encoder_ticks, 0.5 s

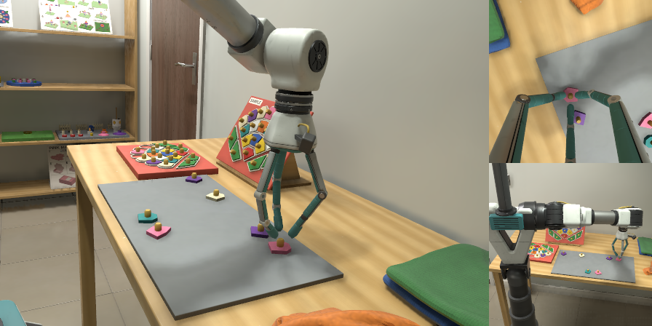R joints 54 80 -81 87 84 -63 -113, 429 -639 827, 0 0 -100, -51 86 0, 22, tips 0 -18 199, 15 8 199, -15 9 199. Torso joints 449. Base. Camera -68 -1098 1125, 63 73 -26, 76 -64 6
2658,2963,1131,3043,3007,1330,767,22,0,-18,199,15,8,199,-15,9,199,449,0,0,2048

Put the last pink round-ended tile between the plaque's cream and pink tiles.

2646,2952,1128,3028,3009,1350,762,22,0,-18,199,15,8,199,-15,9,199,449,0,0,2048
